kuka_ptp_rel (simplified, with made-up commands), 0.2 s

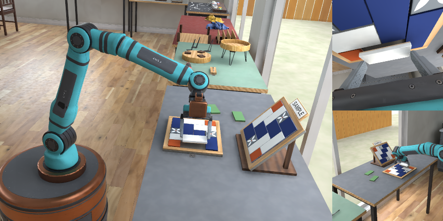R joints 14 13 95 -41 67 91, 761 -310 56, 1 -63 -78, 100 1 0, 99. Camera 684 -1448 710, -4 90 -44, 100 7 6

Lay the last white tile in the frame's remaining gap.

PTP_REL {A1 0.46, A2 0.21, A3 0.09, A4 -0.10, A5 0.15, A6 0.01}
GRIP(89.6)
